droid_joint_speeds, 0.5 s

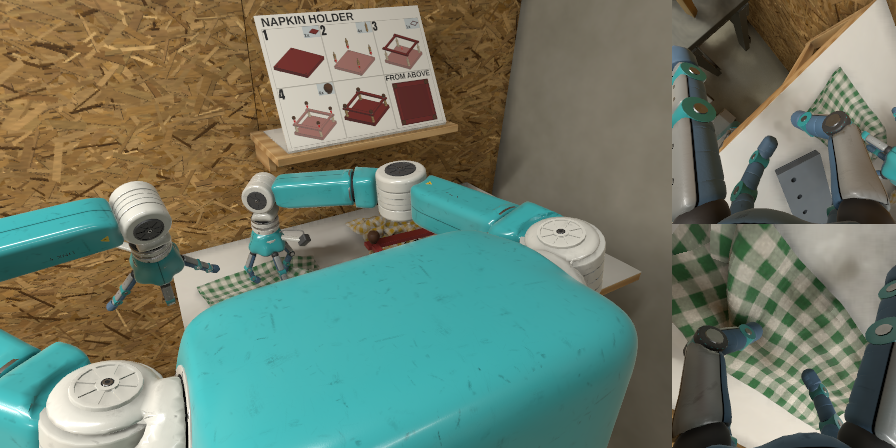R joints 93 14 -79 53 90 -83 -40, 555 1 32, 6 0 -100, -14 99 -1, 56, tips 0 -35 123, 96 0 109, 0 34 123, -96 0 108. L joints 90 70 -69 129 -100 84 86, 440 222 145, 41 1 -91, 91 10 41, 23, tips 0 18 123, 90 0 114, 0 -18 123, -92 0 112. Torso joints 380. Base. Camera -248 178 603, 80 -35 -49, -42 -91 -4

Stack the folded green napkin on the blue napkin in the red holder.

[-0.03, -0.12, 0.02, -0.27, 0.05, -0.05, -0.19, 0.56, 0.000, 0.000, 0.000, 0.000, 0.000, 0.000, 0.000, 0.000, 0.000, 0.000, 0.000, 0.000, 0.00, 0.00, 0.00, 0.00, 0.00, 0.00, 0.00, 0.82, 0.000, 0.000, 0.000, 0.000, 0.000, 0.000, 0.000, 0.000, 0.000, 0.000, 0.000, 0.000, 0.000, 0.000, 0.000, 0.000]
